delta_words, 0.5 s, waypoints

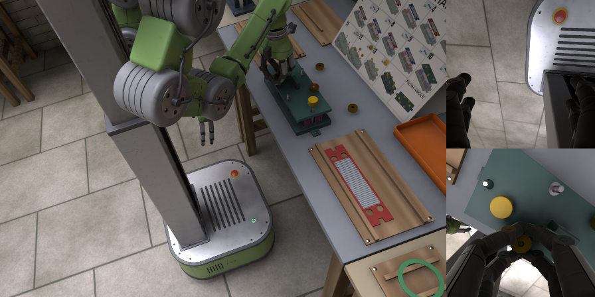R 57 716 807, 0 100 -1, 78 -1 -63, 0, tips 21 1 143, 18 6 146, -18 3 145, -18 -3 143. L -251 1076 952, -27 96 5, 28 12 -95, 126, tips 18 74 147, 18 -74 147, -18 -74 147, -18 74 147. Base. Camera 1601, -12 78 61, 99 15 0

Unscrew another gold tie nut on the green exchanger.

R up 1 ccw 19 open 11t498484503i500508500m500511502r500488503 L right 0 B500500500
